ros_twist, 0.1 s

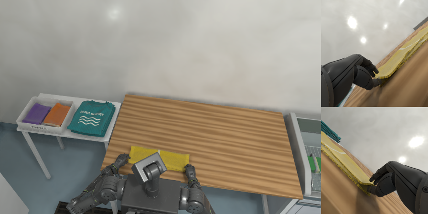R 463 -196 29, 66 21 -72, 69 20 70, 12, tips 13 25 105, 18 50 107, 3 50 105, -11 49 104, -25 51 93. L 476 217 28, 61 -32 -72, -66 30 -69, 14, tips 12 -26 105, 18 -53 105, 3 -52 105, -11 -49 103, -25 -51 93. Base. Camera -529 -100 1651, 69 7 -72, 13 -99 3

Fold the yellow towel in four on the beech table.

right_twist: {linear: {x: -0.002, y: -0.001, z: 0.007}, angular: {x: 0.00, y: 0.00, z: 0.00}}
right_gripper: {position: 0.027}
right_thumb: {thumb_x: 0.000, thumb_y: 0.000, thumb_z: 0.000}
right_index: {index_x: 0.000, index_y: 0.000, index_z: 0.000}
right_middle: {middle_x: 0.000, middle_y: 0.000, middle_z: 0.000}
right_ring: {ring_x: 0.000, ring_y: 0.000, ring_z: 0.000}
right_little: {little_x: 0.000, little_y: 0.000, little_z: 0.000}
left_twist: {linear: {x: -0.005, y: 0.000, z: 0.007}, angular: {x: 0.00, y: 0.00, z: 0.00}}
left_gripper: {position: 0.026}
left_thumb: {thumb_x: 0.000, thumb_y: 0.000, thumb_z: 0.000}
left_index: {index_x: 0.000, index_y: 0.000, index_z: 0.000}
left_middle: {middle_x: 0.000, middle_y: -0.011, middle_z: 0.001}
left_ring: {ring_x: 0.005, ring_y: -0.017, ring_z: -0.005}
left_little: {little_x: 0.000, little_y: 0.000, little_z: 0.000}
cmd_vel: {linear: {x: 0.000, y: 0.000}, angular: {z: 0.00}}
